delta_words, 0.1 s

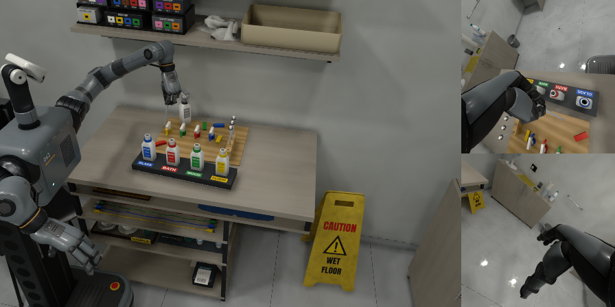R -368 841 647, 0 100 0, 99 0 -16, 96, tips 17 -13 122, 29 106 123, 6 107 125, -18 107 121. L -241 882 1518, -17 95 26, -53 -32 79, 2, tips 17 -35 123, 24 -53 125, 6 -54 125, -14 -43 56. Base. Camera 2051, 2 61 79, 100 -4 0

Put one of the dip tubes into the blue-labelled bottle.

R right 0 L left 30 down 3 near 28 tipaway 0 close 2t501487496i500506498m500507497r500500500 B500500500
